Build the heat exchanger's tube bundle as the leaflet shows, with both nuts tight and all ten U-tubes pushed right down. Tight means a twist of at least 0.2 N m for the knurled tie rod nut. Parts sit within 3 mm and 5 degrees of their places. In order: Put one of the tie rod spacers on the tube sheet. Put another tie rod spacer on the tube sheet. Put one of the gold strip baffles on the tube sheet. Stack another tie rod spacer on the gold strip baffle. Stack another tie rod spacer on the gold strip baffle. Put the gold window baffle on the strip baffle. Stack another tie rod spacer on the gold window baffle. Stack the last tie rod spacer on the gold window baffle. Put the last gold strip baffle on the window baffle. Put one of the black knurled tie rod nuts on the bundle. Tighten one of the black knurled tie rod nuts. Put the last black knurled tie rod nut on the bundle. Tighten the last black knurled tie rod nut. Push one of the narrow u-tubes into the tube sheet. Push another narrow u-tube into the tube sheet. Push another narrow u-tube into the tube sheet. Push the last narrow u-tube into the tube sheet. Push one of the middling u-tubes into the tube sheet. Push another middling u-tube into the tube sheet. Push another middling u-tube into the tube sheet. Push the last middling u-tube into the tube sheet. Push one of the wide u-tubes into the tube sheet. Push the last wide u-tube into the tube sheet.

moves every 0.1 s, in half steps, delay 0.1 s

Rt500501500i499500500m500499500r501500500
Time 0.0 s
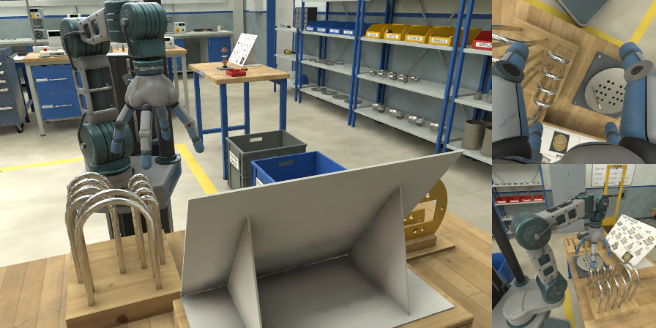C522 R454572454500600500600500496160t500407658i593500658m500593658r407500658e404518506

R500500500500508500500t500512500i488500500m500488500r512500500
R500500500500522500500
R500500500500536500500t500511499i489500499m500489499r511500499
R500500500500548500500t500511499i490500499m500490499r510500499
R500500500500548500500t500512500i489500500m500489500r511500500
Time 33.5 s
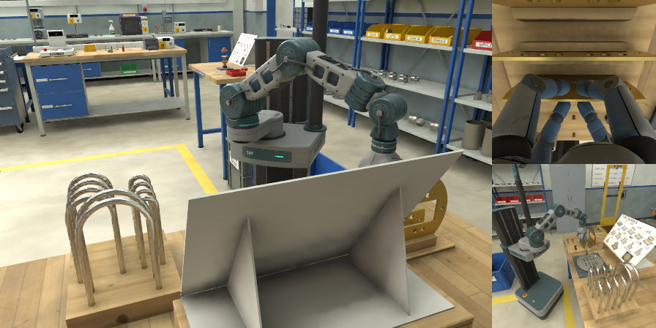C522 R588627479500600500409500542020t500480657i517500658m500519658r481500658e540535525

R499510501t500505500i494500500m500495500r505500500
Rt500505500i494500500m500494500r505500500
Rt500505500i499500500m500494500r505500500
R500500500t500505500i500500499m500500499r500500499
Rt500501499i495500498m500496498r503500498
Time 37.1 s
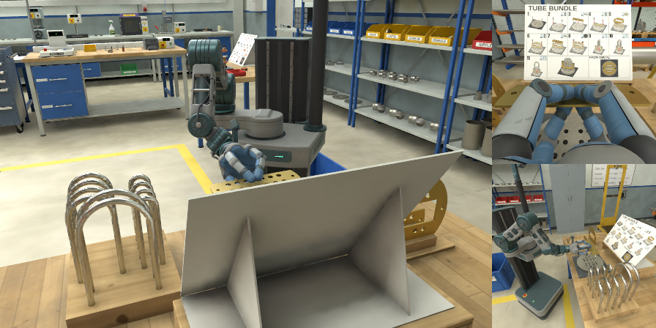C522 R507596459534504406432571479004t500489656i511500658m500512657r488500657e473536552

R503500500499498499500
hold
hold
hold
hold
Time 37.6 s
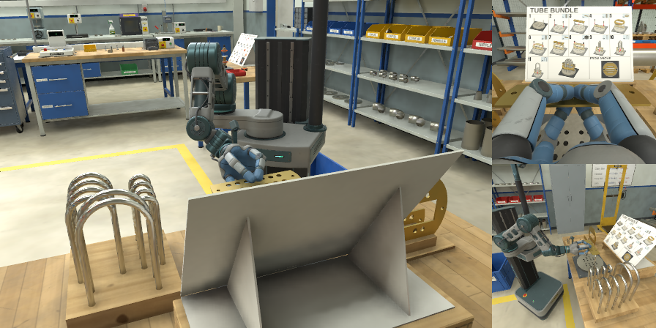C522 R507597459535503406433571477004t500489656i511500658m500512657r488500657e473538552

R501500499499502501500i465501473m501466475r532501477
R503504497500506503500i465501473m501466475r532501477
R504510499i465501473m501466475r532501477
R503514500i465501473m501466475r532501477
R500516500i465501473m501466475r532501477
R500514500i465501473m501466475r532501478
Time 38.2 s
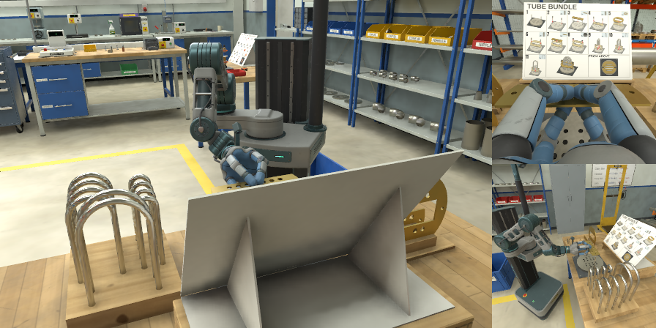C522 R507599459532503405432570479004t500489656i511500658m500512657r488500657e474539550

Ri465501473m502466475r532501478
Ri465501473m502466475r532501478
Ri465501473m502466475r532501478
Rt501518489i465501473m502466475r532501478
Ri465501473m502466475r532501478
R500510500i465501473m502466475r532501478
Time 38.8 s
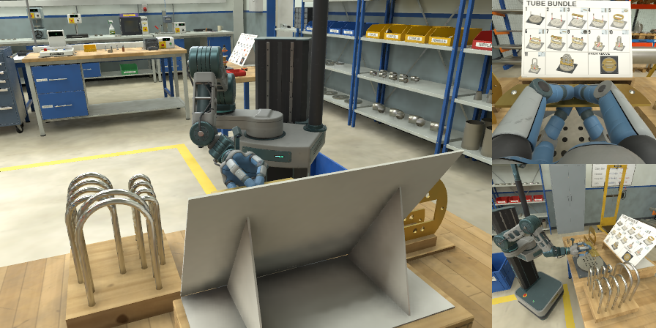C522 R507601459532503405432570479004t500489656i511500658m500512657r488500657e474540550

R500530500i465501473m502466475r532501478
R501546501i464501473m502466475r531501478
R501552501i464501473m502466475r531501478e500554494
R500554500i464501473m502466475r531501478
R500556500i464501473m502466475r531501478
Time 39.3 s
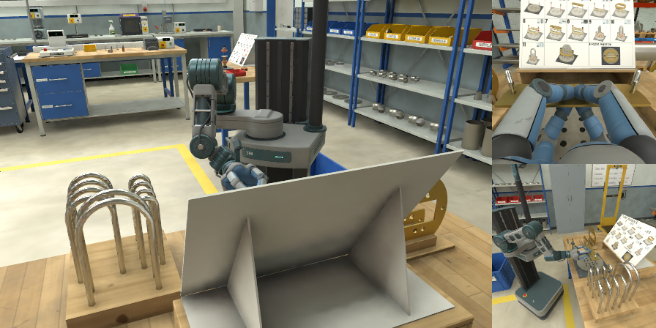C522 R507611459532503405432570479004t500489656i511500658m500512657r488500657e474549548

R500554500t501518489i464501473m502466475r532501478
R500548500t501518489i464501473m502466475r532501478
R500534500t501518489i464501473m502466475r531501478
Rt501518489i464501473m502466475r531501478
R500502500t501518489i464501473m502466475r531501478
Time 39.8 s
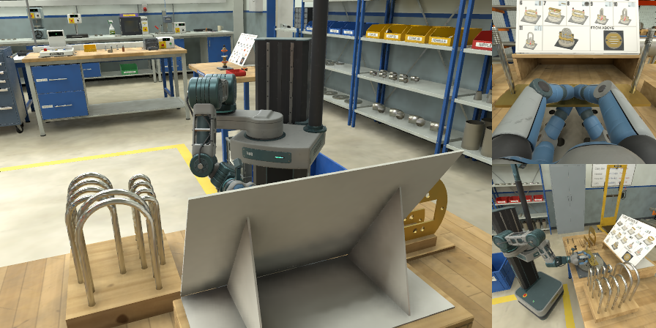C522 R507623459532503405432570479004t500489656i511500658m500512657r488500657e473563546

Rt501518489i464501473m502466475r532501478
Rt501518489i464501473m502466475r531501478
R500500500501500501500t501514492i472501481m502473482r525501484
Rt500505498i490500495m501490495r509500496
Rt500499500i501500500m500501500r499500500
R500498500t500497500i503500500m500503500r497500500
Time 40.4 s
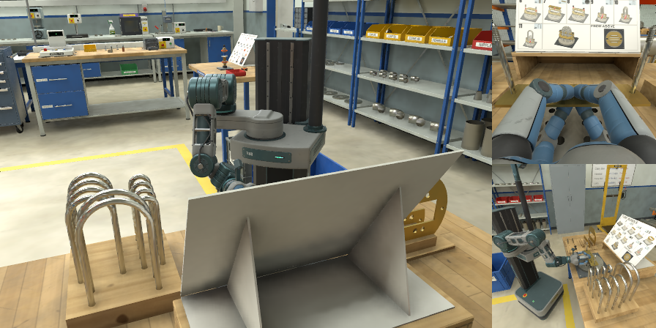C522 R507623459532504405431570480006t500488656i512500658m500513658r487500657e473562546

Rt500495499i504500499m500504499r495500499
Rt500491500i510500499m500508499r492500500
R500498500t500492501m500508499r492500500
Rt500496501i506500500m500506500r494500500
Rt500500501i501500500m500503500
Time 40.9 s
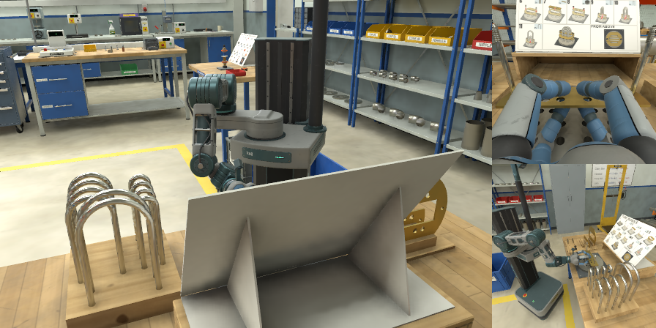C522 R507623459532504405431570480026t500478657i521500657m500523657r477500657e473562546

hold
hold
Rm500499500r501500500
Rm500498500
Rr502500500
R495498513504500502500t500492500i508500500m500506500r493500500
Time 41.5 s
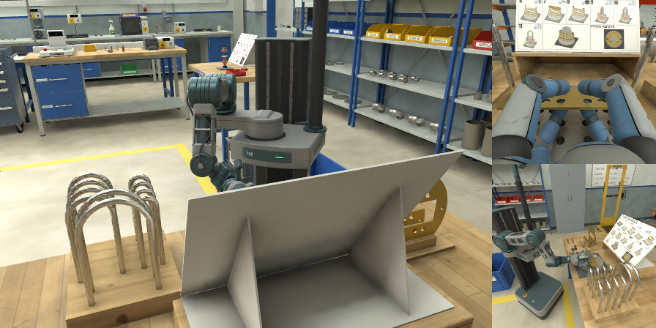C522 R507623459532504405431570480027t500479657i521500657m500524657r475500657e473562546

R486494538515500505500m500508500r492500500
R483488564529500511500m500507500r493500500
R491478582539498516500m500504499r498500500
R511470583545496519500m500500499r501500500
R531462575544494522500m500498500r502500500e561336572
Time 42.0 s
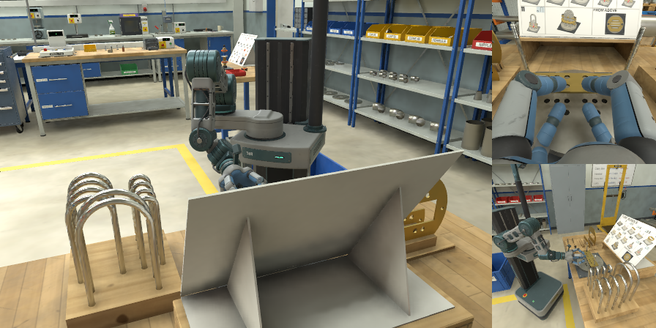C522 R505620473531527409425566494043t500471657i529500657m500533657r468500658e472543551

R541458565543494523500m500497500r502500500e571358603
R554450565547494525500
R574452563555494531500
R595454554557492532500
R614466539553490530500
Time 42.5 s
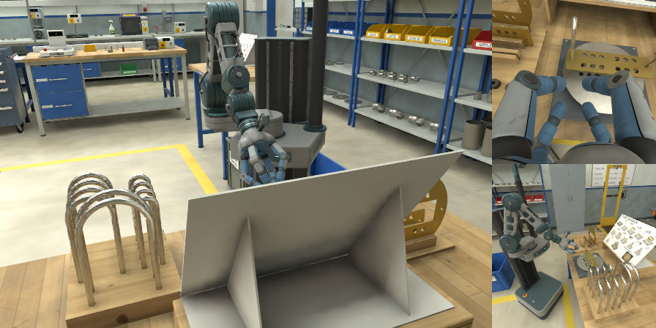C522 R521610491527568432412546512040t500471657i529500657m500530657r470500658e486510575

R626482522548488526500
R635490514546486526500
R638492511544484524500
R638494509543484523500
R636502508542486522500
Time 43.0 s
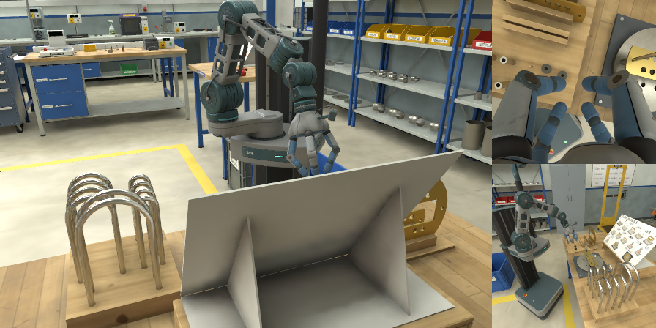C522 R557606498512596473402516513040t500471657i529500657m500530657r470500658e504510560

R635510511537486520500
R627526514532486517500
R612550519524490511500e609558435
R588562519514496506500
R559558517
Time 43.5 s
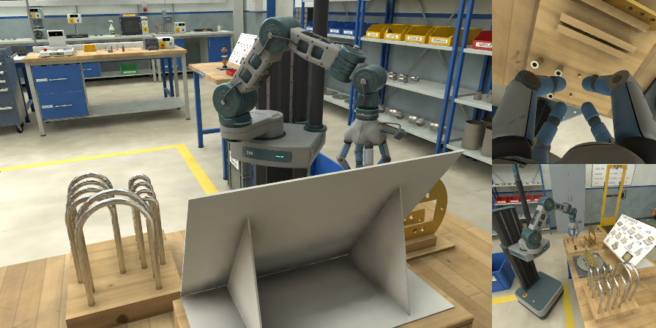C522 R588615503500600500400500506040t500471657i529500657m500530657r470500658e533523541

R532542511
R513520505499500499500
hold
hold
hold
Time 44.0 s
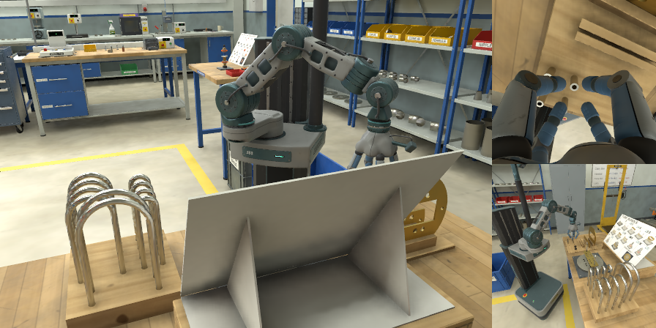C522 R592621504500600500400500506040t500471657i529500657m500530657r470500658e537526540

R499518501t500506500i494500500m500495500r506500500
R499538501501498499500t500512500i488500500m500489500r512500500
R497548500t500512500i488500500m500489500r512500500
R497542500t500506500i495500500m500490500r506500500
R499524501t500503500i495500500m500495500r505500500
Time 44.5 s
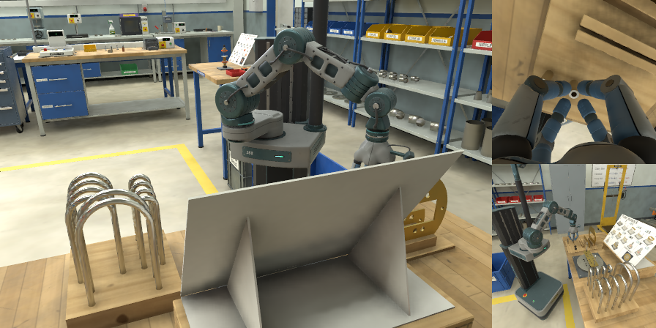C522 R592628504500600501400500505018t500482658i519500658m500520657r481500658e539528539

Rt500502499i497500499m500499499r503500499
R500500500t500506497i491500496m500494497r509500496
Rt500502499i497500499m500497499r503500499
Rt500504498i494500497m500493497r506500497
Rt500506497i490500495m500489495r511500495
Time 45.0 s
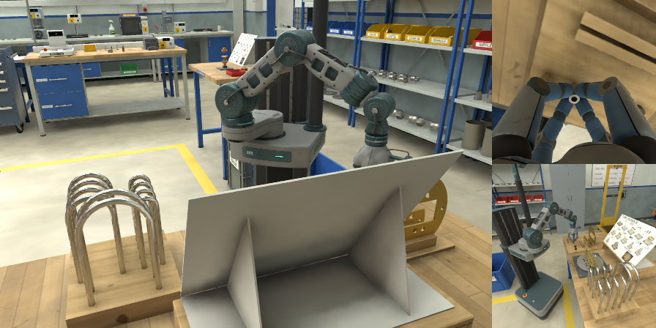C522 R592630504500600500400500505012t500485657i516500657m500516657r485500657e539529538

Rt500507497i489500494r512500494
R500484500i490500495r511500495
R500456500r510500495
R485428495
R460410483t500505498i491500496m500491496r509500496
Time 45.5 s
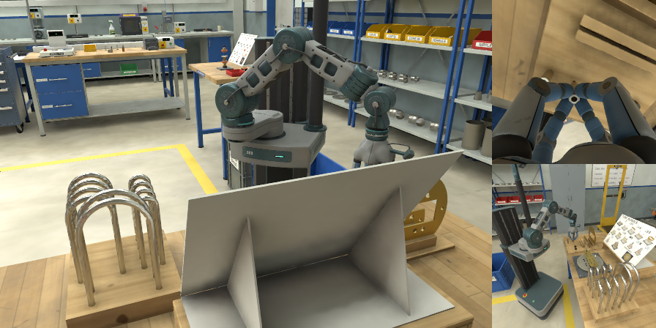C522 R591622504500600500400500504010t500486657i515500656m500515656r486500657e536525540

R433406472i492500496m500492496
R415410467r508500496
R407416464t500504498i493500497m500493497r507500496
R405416462i494500497m500494497
R404422458r506500497
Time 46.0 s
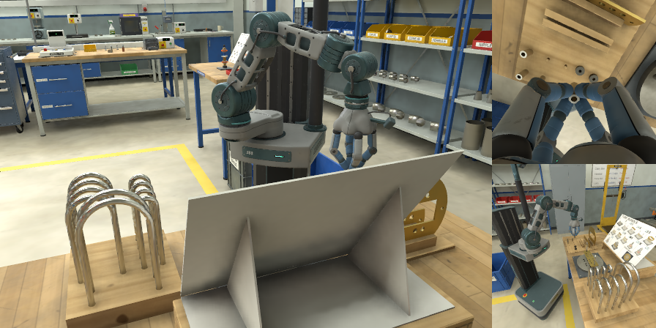C522 R570598495501600500400501505011t500485657i515500657m500515657r485500657e519516544

R401430452t500503498i495500497
R399446438500502503500e459498494
R401464422t500504498i494500497e468514477
R407484414t500505498i492500496m500492496r508500496e479520459
R412500410t500507497i490500495m500490495r510500495
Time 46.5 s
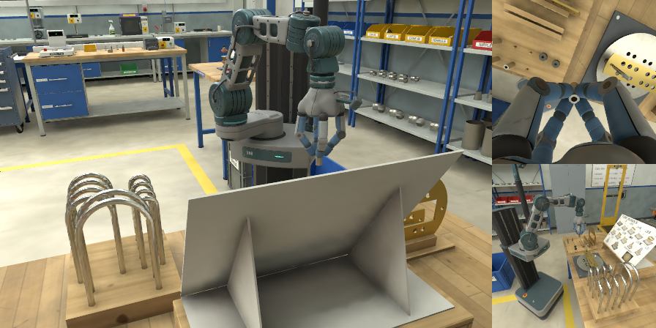C522 R544586477500600500400500505011t500485656i515500656m500515656r485500657e508516540

R424508418
R443508435t500506497
R465504462i491500496
R487502482
hold
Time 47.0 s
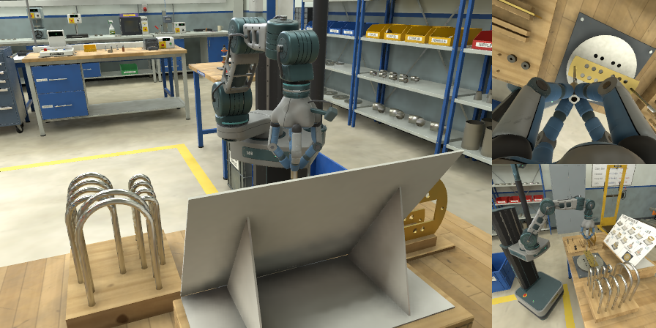C522 R531587463500600500400500505010t500486656i515500656m500515656r486500657e506520531

hold
Rt500505498i492500497m500491496r509500496
Rr508500496
R500508503
R500518503t500504498i493500496m500492496r507500496
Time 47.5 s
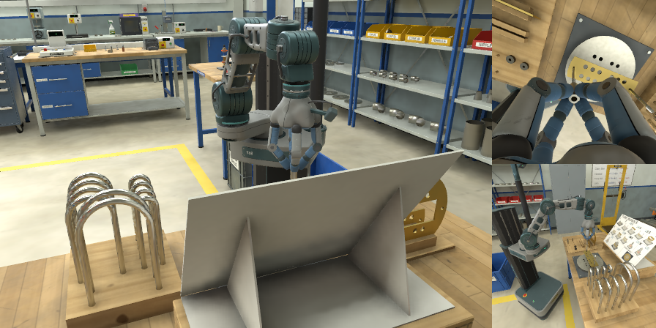C522 R531588463500600500400500505010t500485657i515500657m500515657r485500657e506520531

R500524503i494500497m500493497r506500497
R500528500t500503498i495500497m500494497
R501546499t500503499r505499498
R501564499
R500578500t500504498i493499497m500492496r507499497
